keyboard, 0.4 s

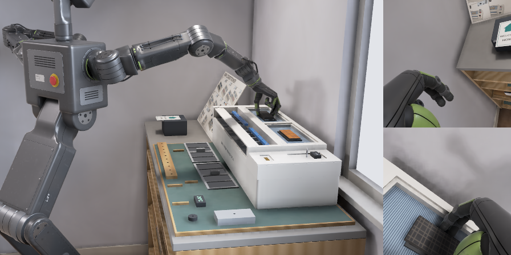R 311 457 1931, 0 100 1, 99 0 13, 41, tips 15 17 125, 24 74 125, 6 73 125, -10 43 56, -22 41 51. L -426 390 2225, 0 100 1, -61 1 -79, 47, tips 15 -16 125, 24 -78 126, 6 -78 126, -10 -40 66, -21 -39 59. Base. Camera 639, 0 26 97, 100 -1 0

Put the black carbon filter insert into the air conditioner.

R> d1 r11 w1 z7 index 0 2 0 middle 1 2 0 ring 0 -1 6 little -1 -1 6 L> x1
